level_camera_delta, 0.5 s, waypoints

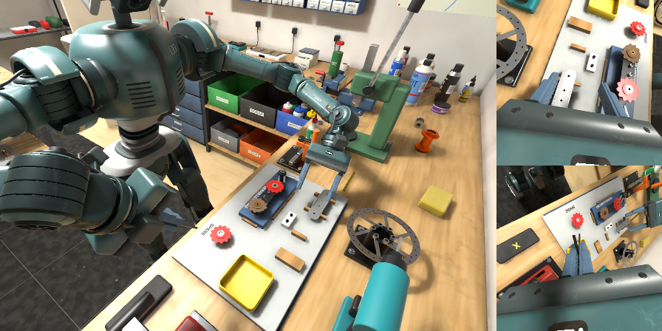R -116 348 267, 34 82 47, 63 -56 54, 3. L 195 479 480, -36 72 -59, -86 -1 51, 72. Base. Camera 557, 2 64 77, 100 -3 0

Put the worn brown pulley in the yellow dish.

R500500500500500500497 L350482477512459495500 B500500500
